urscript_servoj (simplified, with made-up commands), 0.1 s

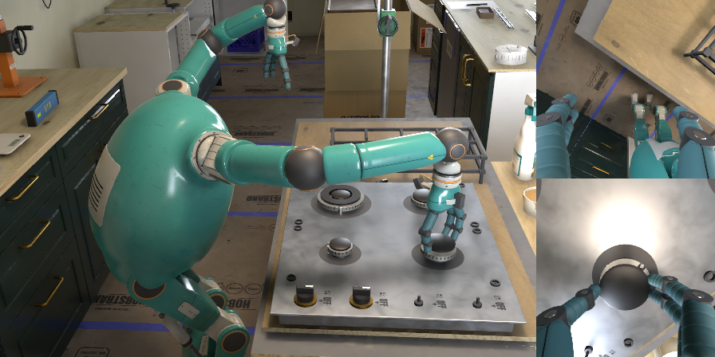R joints 77 109 -53 70 108 -94 -29, 424 -635 101, 0 3 -100, 97 26 1, 62, tips 0 -41 145, 12 37 146, -12 38 146. L joints 120 78 -54 104 -66 115 -29, 446 242 231, 0 1 -100, 0 -100 -1, 126, tips 0 75 145, 12 -74 147, -12 -74 147. Torso joints 387. Base. Camera -376 -1555 868, 35 82 -45, 91 -42 -5
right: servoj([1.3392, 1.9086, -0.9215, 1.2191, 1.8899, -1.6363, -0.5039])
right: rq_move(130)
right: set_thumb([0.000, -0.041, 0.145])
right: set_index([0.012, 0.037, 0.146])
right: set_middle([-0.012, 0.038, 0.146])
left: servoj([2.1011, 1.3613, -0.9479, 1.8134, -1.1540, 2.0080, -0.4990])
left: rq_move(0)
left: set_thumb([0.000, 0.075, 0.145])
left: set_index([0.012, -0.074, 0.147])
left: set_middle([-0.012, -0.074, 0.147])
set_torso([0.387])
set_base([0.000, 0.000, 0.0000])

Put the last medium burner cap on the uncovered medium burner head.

right: servoj([1.3299, 1.8992, -0.9293, 1.1558, 1.9478, -1.6371, -0.5597])
right: rq_move(160)
right: set_thumb([0.000, -0.026, 0.143])
right: set_index([0.012, 0.024, 0.144])
right: set_middle([-0.012, 0.023, 0.144])
left: servoj([2.1006, 1.3622, -0.9477, 1.8140, -1.1538, 2.0077, -0.4994])
set_base([0.000, 0.000, 0.0001])
